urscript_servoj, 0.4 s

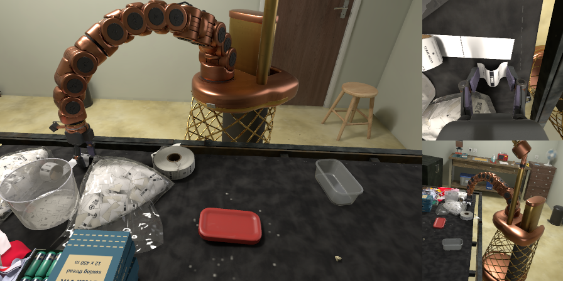R joints -18 23 14 13 -12 19 51, 696 4 13, 1 0 -100, -80 -60 -1, 56. Torso joints 578. Camera 851 847 608, -55 -61 -57, -75 67 1
servoj([-0.3073, 0.3936, 0.2386, 0.2298, -0.2047, 0.3343, 0.8956])
rq_move(107)
set_torso([0.578])

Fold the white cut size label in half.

servoj([-0.3030, 0.3875, 0.2368, 0.2361, -0.2208, 0.3340, 0.9088])
rq_move(150)
